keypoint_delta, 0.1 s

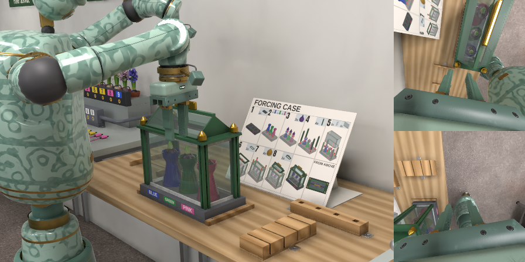R -60 282 1111, -1 100 0, -63 -1 -78, 35. L -86 219 1620, 1 100 0, -78 1 -62, 30. Base. Camera 600, -1 24 97, 100 5 0

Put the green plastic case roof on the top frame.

R500500500500500500500500500 L492498552499500501499500501 B500500500
